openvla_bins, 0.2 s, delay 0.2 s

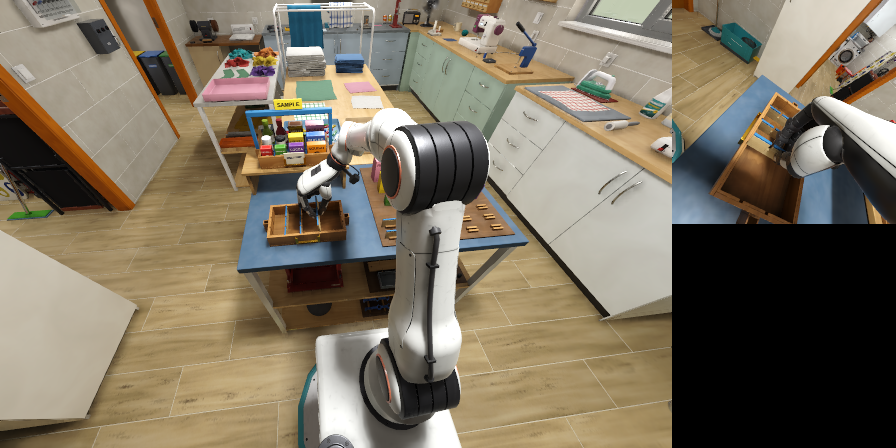R -69 -46 817, 4 65 76, -99 10 -4, 0, tips 22 57 176, 35 76 178, 10 76 177, -14 61 79, -31 59 72. Base. Camera 686, 0 -65 -76

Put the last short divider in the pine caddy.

130 129 131 129 124 131 0 128 128 128 128 128 128 128 128 128 128 128 128 128 128 128 128 128 128
